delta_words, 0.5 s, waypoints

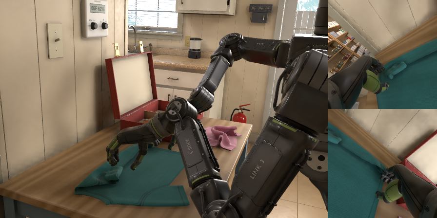R 17 428 1045, -9 100 3, -92 -10 38, 36, tips 15 22 124, 21 72 125, 4 72 125, -13 73 122, -28 75 110. L -92 386 799, -25 97 4, 95 26 -18, 36, tips 15 -22 125, 21 -72 125, 4 -72 125, -12 -73 122, -28 -75 109. Base. Camera 461, 1 27 96, 100 -4 0

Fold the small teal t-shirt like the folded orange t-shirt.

R right 32 up 61 near 13 tipnear 2 tipright 5 open 1t500500500i500500500m500500500r500500500l500500500 L right 20 up 30 near 21 tipnear 3 cw 4 tipright 11 close 1t500500500i500500500m500500500l500500500 B500500500
